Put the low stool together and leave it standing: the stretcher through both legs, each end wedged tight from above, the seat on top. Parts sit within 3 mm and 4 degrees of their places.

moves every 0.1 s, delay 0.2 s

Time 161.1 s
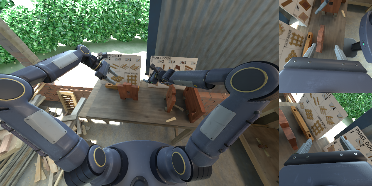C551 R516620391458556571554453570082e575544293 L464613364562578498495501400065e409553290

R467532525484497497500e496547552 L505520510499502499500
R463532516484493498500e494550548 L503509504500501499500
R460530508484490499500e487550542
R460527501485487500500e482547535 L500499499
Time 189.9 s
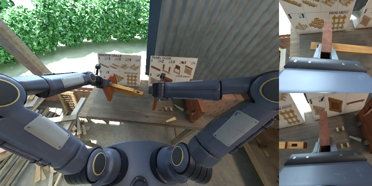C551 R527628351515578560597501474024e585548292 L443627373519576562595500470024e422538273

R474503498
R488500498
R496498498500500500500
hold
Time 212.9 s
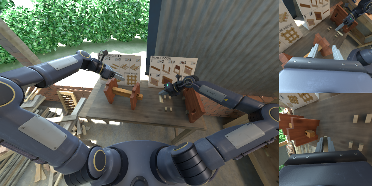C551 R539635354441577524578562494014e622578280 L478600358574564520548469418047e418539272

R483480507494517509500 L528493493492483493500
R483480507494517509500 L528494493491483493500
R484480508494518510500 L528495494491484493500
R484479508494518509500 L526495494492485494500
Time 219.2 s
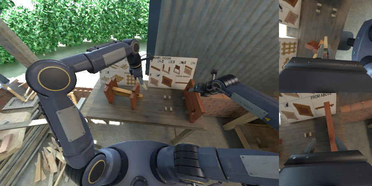C551 R602624344505586550599502487065e615560239 L506608353518598498497498400011e445543295

R501500496 L500511502505511516500
L500514502504510517500
L499516502504509518500
L497518502503508518500
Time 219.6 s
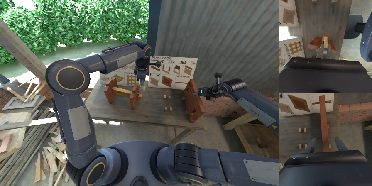C551 R604625342505587550599500489065e616561237 L507612355499600503483503402011e454544297

L494518502502506516500
L490518502502504512500
L487517502501503508500
L487514502
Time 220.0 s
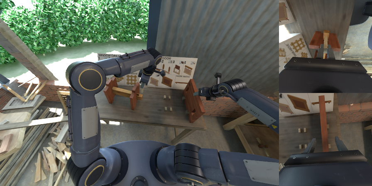C551 R604625342505587550599500489065e616561237 L505620356475597508472501404011e463547300

L489510502500501501500
L493505500
R499499499 L497501499
L499500499
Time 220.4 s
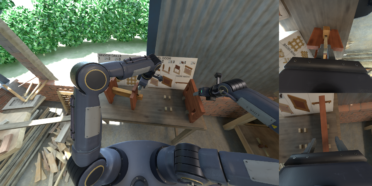C551 R604625342505587550599500489065e616561237 L501625357470595509469500405011e463548300

hold
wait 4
R498499499
hold
hold
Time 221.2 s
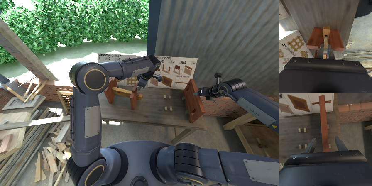C551 R604625342505587550599500489065e616561237 L501625357470595509469500405011e463548300

hold
R499503501 L498500499
R499509505 L498501499
R499517510 L497503499
R499523513 L496504499
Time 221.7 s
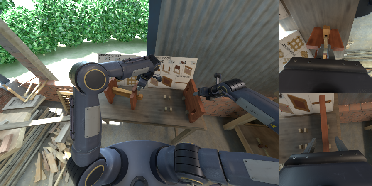C551 R604627343505587550599500489065e616561239 L501626357470595509469500405011e462548301

R499525513500499499500 L496506499
R500522512 L497508499
R500517509 L498512499501500500500
R500511506501500500460 L498515499
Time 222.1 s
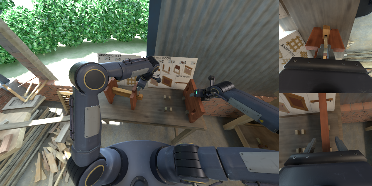C551 R604638350505587549599500490065e619563247 L500629357471595509469500405011e462548301

R499506503501500500460 L498518499e499506507
R500503501500501500460 L497519499
R499501500 L497517500
R499500499500500500460 L498514499
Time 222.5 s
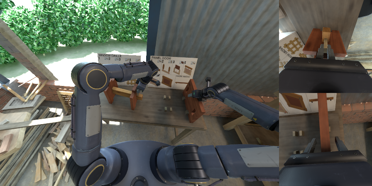C551 R604641351505587550599500489054e620565250 L499636357470595510469500405011e462550303

R499499499500500500460 L499512499
L498508499
L498505499500500499500
L499503499
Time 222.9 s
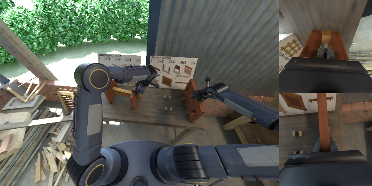C551 R605641351506587550599500489024e620565250 L499641357471595510469501405011e463551304

L499501499
hold
hold
L499500499500500500518
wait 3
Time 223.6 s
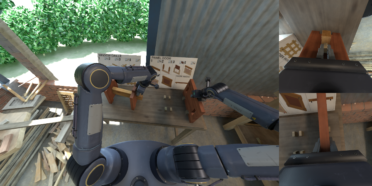C551 R605641351506587549599500489024e620565251 L499641357471595510469500405011e463551305

hold
hold
R499495499 L501497499500500500515
R499489499 L504492497
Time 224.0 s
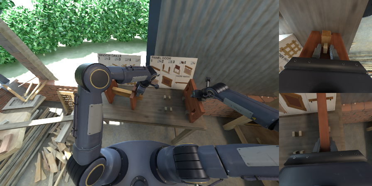C551 R605641351506587549599500489024e620565251 L499642357471595510469500405029e463552305

R499479499 L509485495
R499469499 L514478494
R499465498 L515478494
R499470499 L511483495
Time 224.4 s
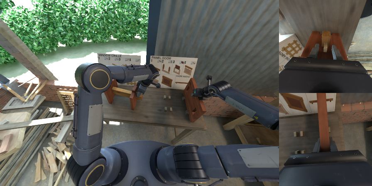C551 R604633351505587549599500489024e618563249 L503635356471595510469500405044e464550303

R499481499 L506490496
R499491500
hold
hold
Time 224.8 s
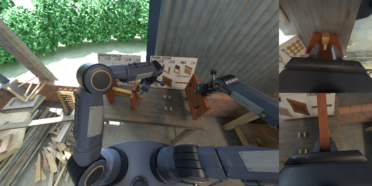C551 R605627351505587549599500489024e617560247 L506632355471595510469500405044e466550302

hold
hold
hold
L498499499
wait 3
R493496499502498498500 L498496500503500498500
R484495500502496496500 L498492503506499497500
R469492501503493493500 L497486506510499494500
